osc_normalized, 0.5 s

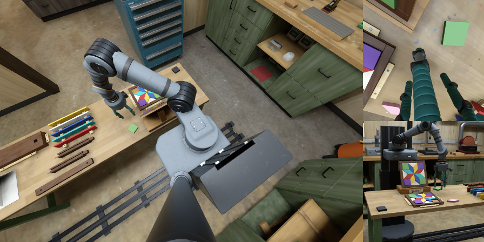R 499 273 59, 1 0 -100, -97 25 0, 78. Base. Camera -12 140 839, 31 -19 -93, -52 -85 0

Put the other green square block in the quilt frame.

[-0.566, 0.112, -0.103, -0.006, 0.006, -0.016, -0.21, 0.000, 0.000, 0.000]
